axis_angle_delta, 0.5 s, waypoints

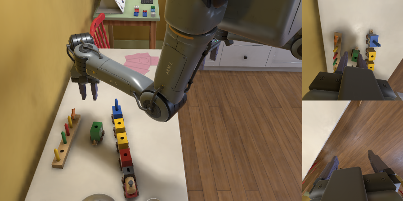R 267 -287 166, 0 0 -100, 0 -100 0, 94. L 474 192 155, 0 0 -100, -80 -60 1, 30. Base. Camera -202 679 800, 48 -60 -64, -77 -64 2

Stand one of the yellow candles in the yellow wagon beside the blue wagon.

right position: 0.0 0.0 0.0
left position: 4.2 7.7 -5.4; rotation: 0.93 -0.34 -0.12 0.4
base: 0.0 0.0 0.0
